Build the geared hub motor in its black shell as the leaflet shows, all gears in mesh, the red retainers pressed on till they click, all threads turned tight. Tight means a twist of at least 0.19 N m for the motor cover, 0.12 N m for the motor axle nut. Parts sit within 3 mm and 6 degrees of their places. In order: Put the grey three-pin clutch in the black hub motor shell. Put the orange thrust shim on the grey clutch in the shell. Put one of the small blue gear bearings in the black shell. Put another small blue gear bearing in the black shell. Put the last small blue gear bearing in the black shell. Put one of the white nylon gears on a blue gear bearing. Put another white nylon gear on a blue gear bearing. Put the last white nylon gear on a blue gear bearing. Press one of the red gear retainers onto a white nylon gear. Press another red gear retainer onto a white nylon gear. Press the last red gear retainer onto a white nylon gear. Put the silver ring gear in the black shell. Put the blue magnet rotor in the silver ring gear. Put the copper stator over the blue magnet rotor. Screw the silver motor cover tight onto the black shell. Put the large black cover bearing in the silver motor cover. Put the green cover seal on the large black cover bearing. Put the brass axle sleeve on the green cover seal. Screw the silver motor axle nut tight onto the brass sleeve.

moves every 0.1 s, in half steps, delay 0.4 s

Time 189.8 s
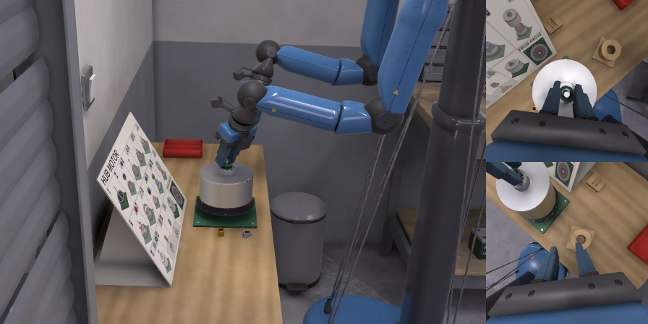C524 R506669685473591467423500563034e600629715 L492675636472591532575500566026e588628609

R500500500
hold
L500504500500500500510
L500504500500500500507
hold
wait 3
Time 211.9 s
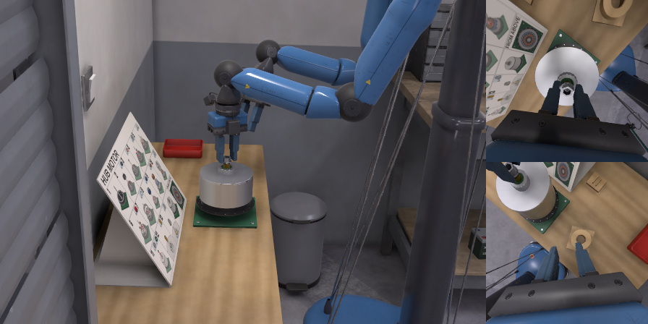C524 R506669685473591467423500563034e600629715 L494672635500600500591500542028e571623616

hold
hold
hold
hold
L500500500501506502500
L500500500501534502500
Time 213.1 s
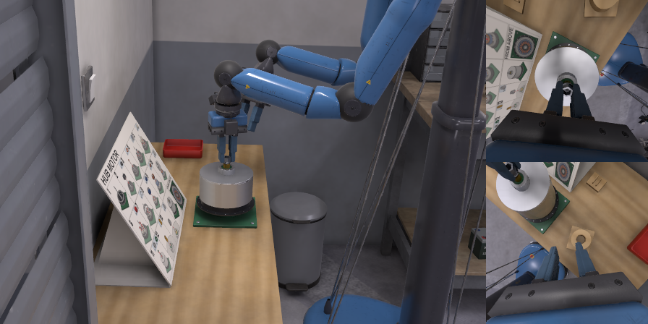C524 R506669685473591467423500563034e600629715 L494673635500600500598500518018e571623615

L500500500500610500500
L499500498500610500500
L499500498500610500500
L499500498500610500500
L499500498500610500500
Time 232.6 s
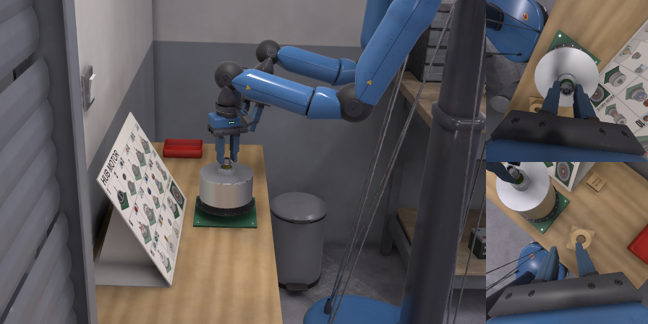C524 R506669685473591467423500563034e600629715 L494673634500600500413500451028e572623615

L501500502500394500500
L501500502502394499500
L500500500502394499500
L500500500500398500500
L500500500500414500500
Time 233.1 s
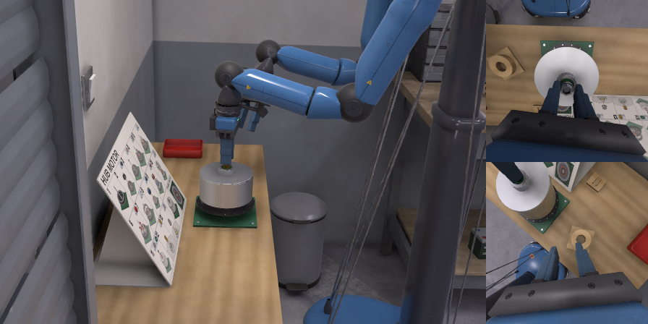C524 R506669685473591467423500563034e600629715 L494673634500600500495500400028e572623615

L500502500500436500500
L500502500500466500500
L500500500500490500500
hold
hold
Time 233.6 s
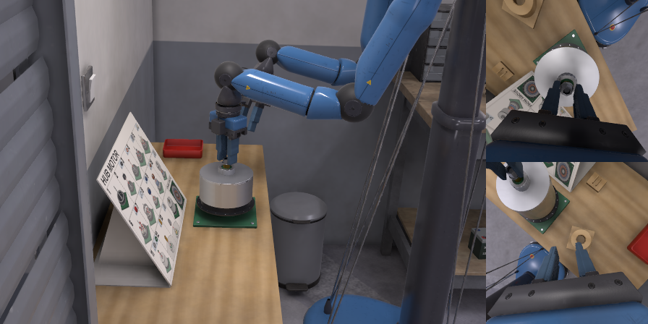C524 R506669685473591467423500563034e600629715 L494673635500600500572500431028e571623615

L500500500500500500472
hold
hold
hold
hold
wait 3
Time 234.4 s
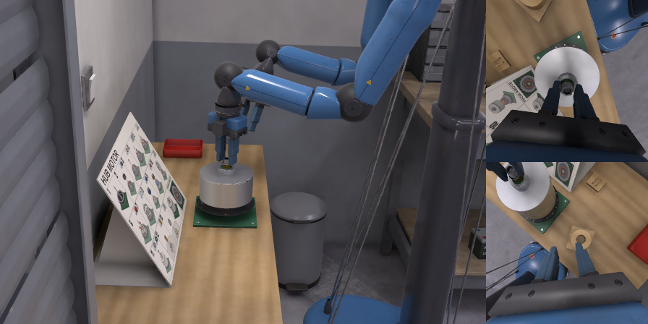C524 R506669685473591467423500563034e600629715 L494673635500600500582500443028e571623615

L500498500500518500500
L500498500500548500500
L502498499500576500500
L502498499500594500500
L502498499500604500500
L502498499500606500500
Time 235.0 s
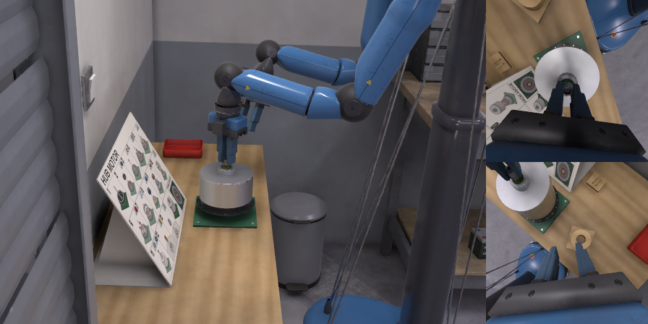C524 R506669685473591467423500563034e600629715 L494673635500600500579500438018e571623615

L502498499500606500500
L502498499500606500500
L502498499500606500500
L502498499500606500500
L502498499500606500500
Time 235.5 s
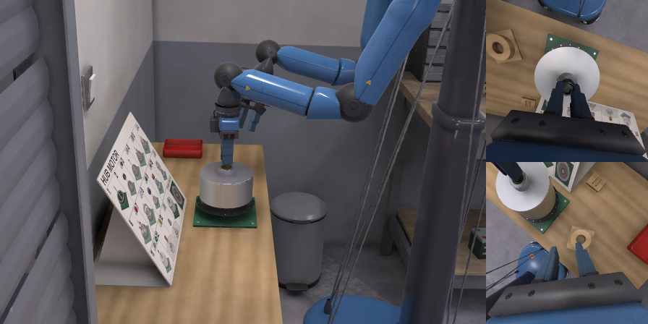C524 R506669685473591467423500563034e600629715 L494674635500600500502500400018e571623615

L501498497500606500500
L501500497500606500500
L501500497500606500500
L501498497500606500500
L501498497500606500500
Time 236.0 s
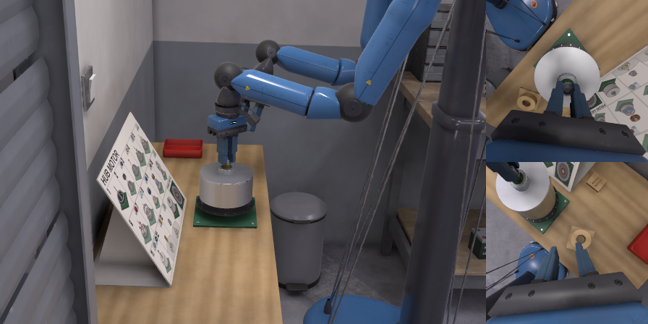C524 R506669685473591467423500563034e600629715 L494674635500600500416500446018e571623615

L499498498500606500500
L499498498500606500500
L499498498500596500500
L499498498500576500500
L499498498500554500500
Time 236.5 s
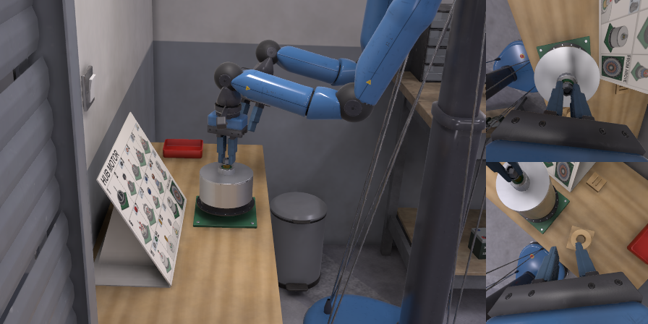C524 R506669685473591467423500563034e600629715 L494674635500600500410500544018e571623615

L500498500500538500500
L502498499500524500500
hold
L502498499500504500500
hold
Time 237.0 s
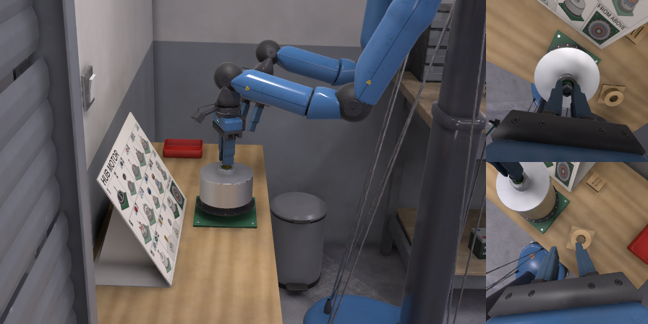C524 R506669685473591467423500563034e600629715 L494674634500600500467500594020e571623615

hold
L502500499500502500510
L502500499500502500508
hold
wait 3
L503492501
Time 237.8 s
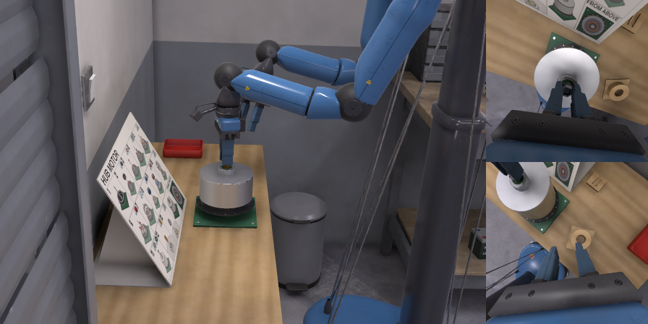C524 R506669685473591467423500563034e600629715 L494674635500600500477500597020e571623615

L507482503
L524478503
L551476504
L578482500
L598494493
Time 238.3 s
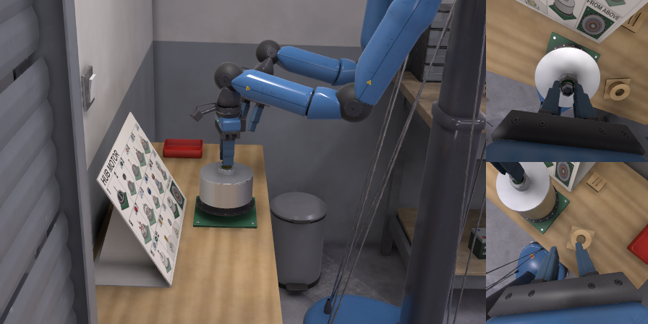C524 R506669685473591467423500563034e600629715 L494674634500600500478500598028e571623615

L601504488
L590506489
L566506493
L541504496
L522502500
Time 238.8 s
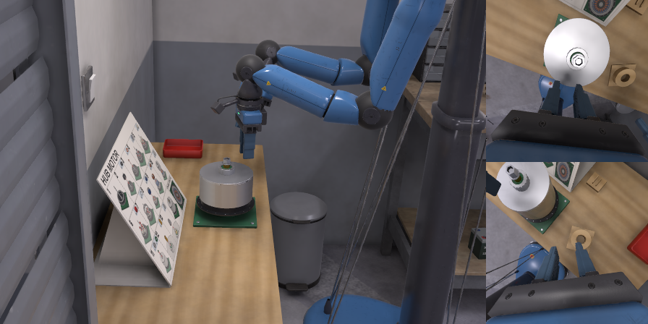C524 R506669685473591467423500563034e600629715 L507668635499600500478500598028e586627612

L507500500
hold
hold
hold
hold
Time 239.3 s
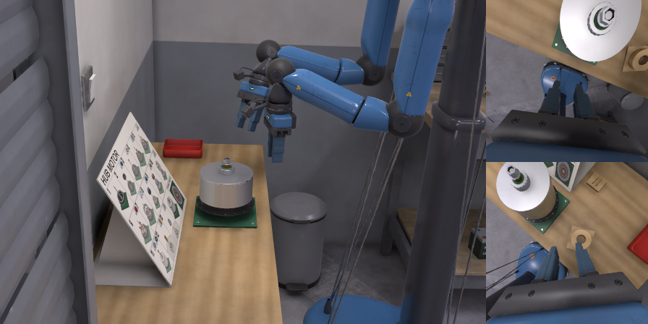C524 R506669685473591467423500563034e600629715 L526670632499600500478500598028e601629608

hold
L501500502
hold
hold
L500500500
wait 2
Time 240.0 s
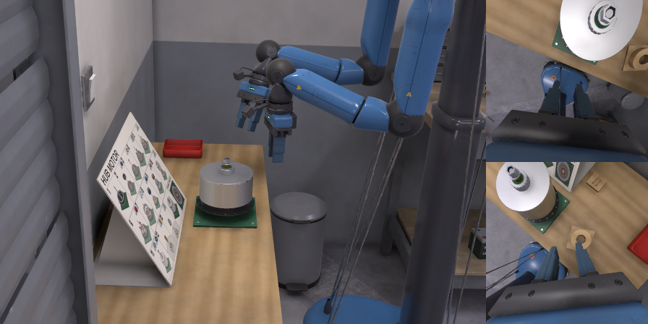C524 R506669685473591467423500563034e600629715 L527670633500600500478500598028e601629608

L500500500
hold
hold
hold
hold
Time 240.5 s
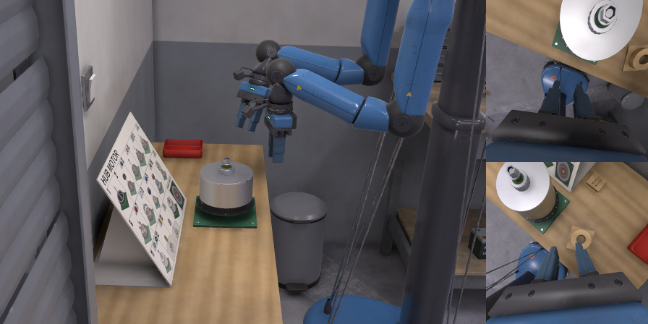C524 R506669685473591467423500563034e600629715 L527670633500600500478500598028e601629608

hold
hold
hold
hold
hold
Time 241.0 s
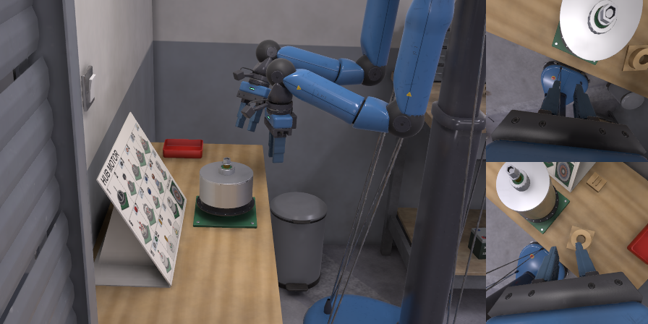C524 R506669685473591467423500563034e600629715 L527670633500600500478500598028e601629608

done
